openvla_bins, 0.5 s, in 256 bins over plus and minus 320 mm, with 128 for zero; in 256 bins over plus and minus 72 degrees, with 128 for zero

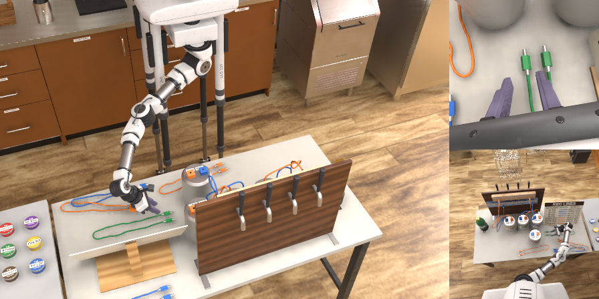R -295 248 2071, 52 44 73, 35 67 -65, 36. Base. Camera 2450, 1 -71 -71

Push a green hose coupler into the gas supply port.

139 136 141 131 140 125 82 128 128 128
